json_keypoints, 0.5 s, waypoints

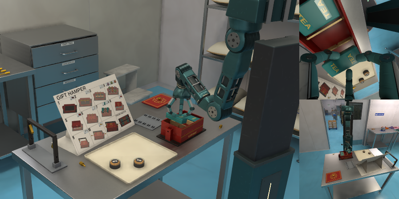R 393 30 131, -19 17 -97, -73 63 26, 48, tips 0 -35 142, 23 13 137, -31 18 141. Base. Camera -916 1076 936, 77 -50 -40, -53 -84 4
{"arm": {"points": [416.6, 10.3, 247.3, 418.3, 9.1, 122.6, 368.4, 51.9, 140.1], "thumb": [0.0, -34.7, 141.7], "index": [23.3, 13.4, 137.1], "middle": [-30.7, 17.7, 141.0]}, "base": [0.0, 0.0, 0.000]}

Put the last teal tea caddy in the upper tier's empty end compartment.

{"arm": {"points": [416.8, 16.8, 222.8, 412.5, 14.8, 100.0, 373.5, 48.3, 112.2], "thumb": [0.0, -30.1, 140.1], "index": [23.1, 13.7, 136.7], "middle": [-25.3, 13.2, 138.0]}}
